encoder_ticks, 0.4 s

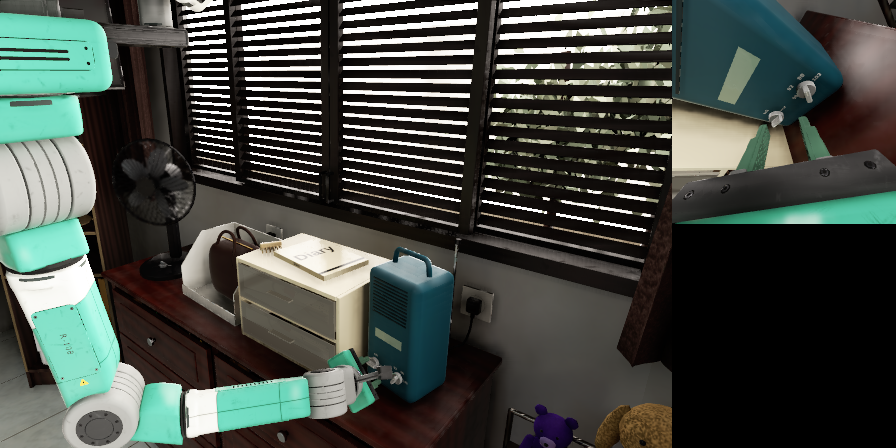R joints 85 0 -50 89 59 -52 156, 508 -176 78, 89 21 -41, -15 -73 -67, 42. Torso joints 177. Camera -177 -657 699, 73 61 -32, 64 -77 0
3020,2047,1481,3060,2725,1451,3827,42,177

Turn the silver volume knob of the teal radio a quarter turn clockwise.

2994,2009,1473,3135,2540,1465,3840,42,177
